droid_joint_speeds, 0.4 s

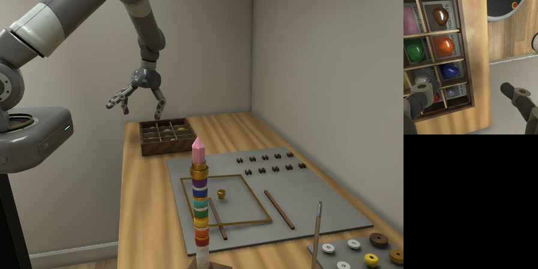R joints -29 47 45 94 -41 67 -122, 284 510 124, -23 0 -97, -97 -5 23, 100, tips 0 -63 176, 30 123 159, 0 60 178, -30 125 156. Torso joints 744. Base. Camera 555 -752 486, -3 94 -35, 100 2 -3

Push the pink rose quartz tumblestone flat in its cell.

[0.44, -0.12, 0.01, 0.26, 0.03, -0.08, -0.30, 0.34, 0.000, 0.000, 0.000, 0.000, 0.000, 0.000, 0.000, 0.000, 0.000, 0.000, 0.000, 0.000, 0.000, 0.000, 0.000, 0.000]
